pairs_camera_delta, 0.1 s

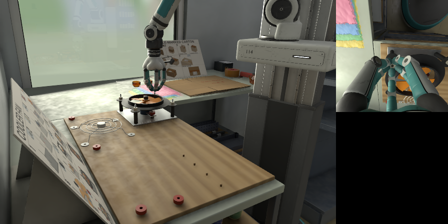R -64 -114 1266, -1 94 33, -36 31 -88, 10, tips 0 -12 147, 13 -5 146, 9 12 146, -8 10 146, -11 -4 146. Base. Camera 1243, 1 -94 -33

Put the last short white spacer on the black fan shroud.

position x=+0 y=+9 z=+3 grip=-10 thumb thumb_x=-1 thumb_y=+12 thumb_z=-6 index index_x=-14 index_y=+3 index_z=-8 middle middle_x=-7 middle_y=-11 middle_z=-7 ring ring_x=+7 ring_y=-12 ring_z=-8 little little_x=+8 little_y=+4 little_z=-5 | base forward=+0 left=+0 turn_left=+0.0
